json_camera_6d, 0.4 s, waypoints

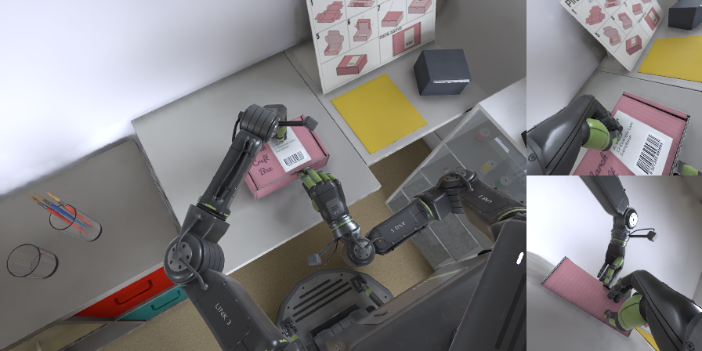R 108 12 922, -37 -49 79, -27 -76 -60, 19, tips 16 30 125, 23 64 125, 6 64 125, -10 40 66, -21 39 59. L 48 -102 931, 16 48 86, -10 88 -47, 0, tips 14 -40 124, 21 -47 124, 4 -47 123, -12 -48 120, -28 -53 109. Base. Camera 903, -2 -38 -92
{"right": {"position": [0.108, 0.012, 0.922], "rotation": [-0.889, 0.433, -0.152, -0.267, -0.757, -0.596], "gripper": 0.019, "thumb": [0.016, 0.030, 0.125], "index": [0.023, 0.064, 0.125], "middle": [0.006, 0.064, 0.125], "ring": [-0.010, 0.040, 0.066], "little": [-0.021, 0.039, 0.059]}, "left": {"position": [0.048, -0.102, 0.931], "rotation": [0.982, 0.009, -0.190, -0.099, 0.879, -0.467], "gripper": 0.000, "thumb": [0.014, -0.040, 0.124], "index": [0.021, -0.047, 0.124], "middle": [0.004, -0.047, 0.123], "ring": [-0.012, -0.048, 0.120], "little": [-0.028, -0.053, 0.109]}, "base": [0.000, 0.000, 0.000]}

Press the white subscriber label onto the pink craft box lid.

{"right": {"position": [0.108, 0.012, 0.922], "rotation": [-0.888, 0.433, -0.152, -0.267, -0.757, -0.596], "gripper": 0.019, "thumb": [0.015, 0.030, 0.125], "index": [0.023, 0.063, 0.125], "middle": [0.006, 0.064, 0.125], "ring": [-0.010, 0.040, 0.066], "little": [-0.021, 0.039, 0.059]}, "left": {"position": [0.062, -0.072, 0.926], "rotation": [0.980, 0.024, -0.197, -0.116, 0.873, -0.475], "gripper": 0.000, "thumb": [0.016, -0.051, 0.120], "index": [0.021, -0.044, 0.123], "middle": [0.004, -0.048, 0.124], "ring": [-0.012, -0.051, 0.122], "little": [-0.028, -0.053, 0.109]}, "base": [0.000, 0.000, 0.000]}
